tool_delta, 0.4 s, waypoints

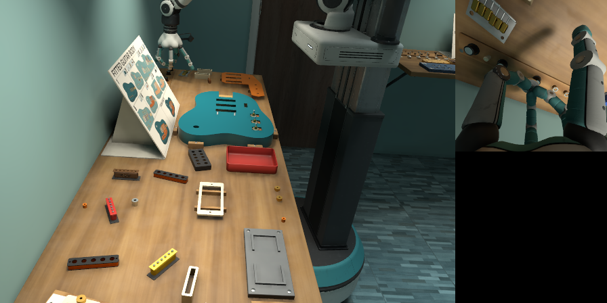R -221 528 1703, -1 100 0, -43 0 -90, 8, tips 0 -14 132, 96 -31 142, 7 8 133, -7 10 132, -97 -31 142. Base. Camera 600, 4 49 87, 100 -7 0

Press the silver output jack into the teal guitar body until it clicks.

R575586484500501534492t500508494i494502503m495494495r504493494l506502503 B500500500
